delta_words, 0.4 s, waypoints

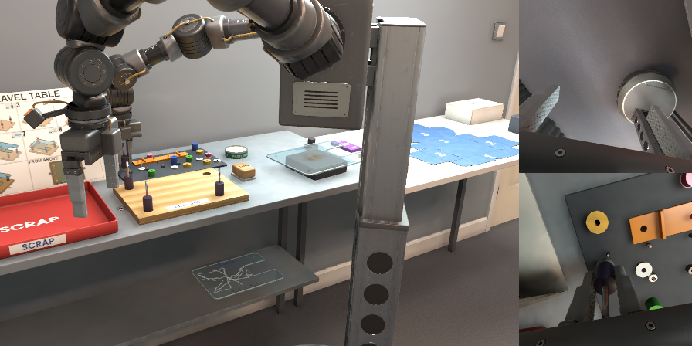R -417 556 1531, 0 100 0, 85 0 53, 24. L -266 351 792, 0 100 0, 16 0 99, 110. Base. Camera 1453, 1 36 93, 100 -2 0

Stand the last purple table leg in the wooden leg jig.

R right 4 up 21 near 1 tipaway 0 close 6 L right 0 B500500500
